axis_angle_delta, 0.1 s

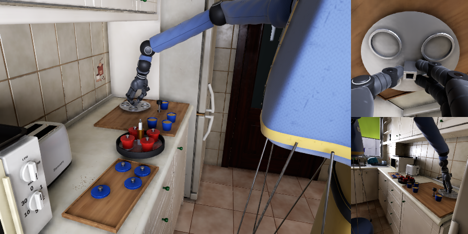R 956 -525 952, 33 -15 -93, 40 92 0, 18, tips 0 -20 177, 15 20 178, -15 20 178. Base. Camera 156 759 1462, 35 -86 -38, -92 -39 4

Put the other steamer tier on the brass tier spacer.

position: -2.2 3.1 2.1; rotation: -0.17 0.01 0.99 2.5; gripper: 0.3; thumb: 0.0 1.2 -0.4; index: 0.0 -1.0 -0.3; middle: 0.0 -0.9 -0.3
base: 0.0 0.0 0.0
